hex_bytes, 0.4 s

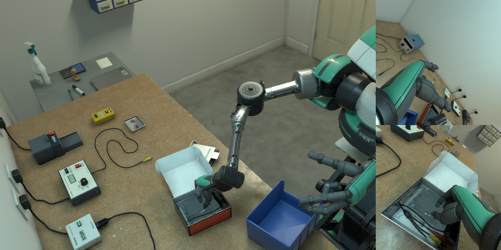R -56 969 756, -14 99 -9, -53 0 85, 4, tips 15 33 124, 16 60 125, 6 44 74, -10 40 66, -21 39 60. L 195 590 502, -92 10 39, 36 -24 90, 96, tips 15 12 123, 23 -106 124, 6 -106 125, -10 -40 67, -21 -39 60. Camera 1862, -7 63 77, 99 11 0

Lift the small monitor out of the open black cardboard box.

7FF7E080D800800800F228008008007F680680C800800800800800800800800800800800801800800800000800800800800800800800800800800800800800800800
